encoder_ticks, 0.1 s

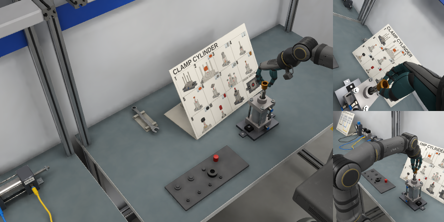R joints -24 -9 -14 104 1 48 -6, 459 82 230, -1 0 -100, 97 25 -1, 18, tips 12 24 104, 20 55 105, 5 53 105. Torso joints 511. Base. Camera -191 990 1220, 56 -40 -72, -61 -79 -3
1776,1943,1887,3237,2061,2598,1983,18,12,24,104,20,55,105,5,53,105,511,0,0,2048

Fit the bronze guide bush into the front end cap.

1776,1967,1886,3219,2064,2622,1984,3,14,41,98,18,45,103,5,45,102,511,0,0,2048
